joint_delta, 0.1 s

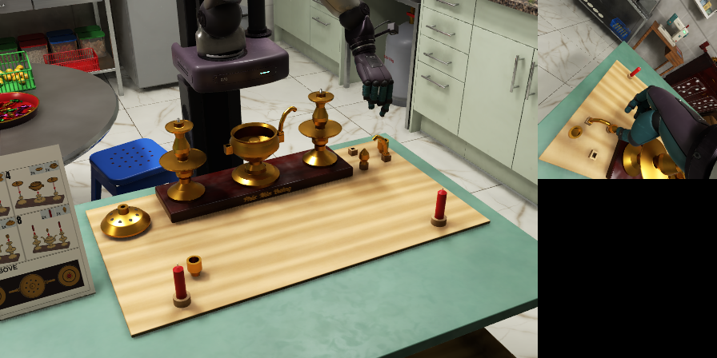R joints -6 37 47 115 90 -49 -70, 442 276 167, 0 -3 -100, 100 3 0, 20, tips 15 22 125, 15 71 125, 7 43 74, -10 40 66, -21 39 60. Torso joints 728. Base. Camera 1680 -517 809, -80 32 -50, 39 92 -3

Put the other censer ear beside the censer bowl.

R452571463483412497593500t500500500i500500500m500500500r500500499l500500500 B500500500
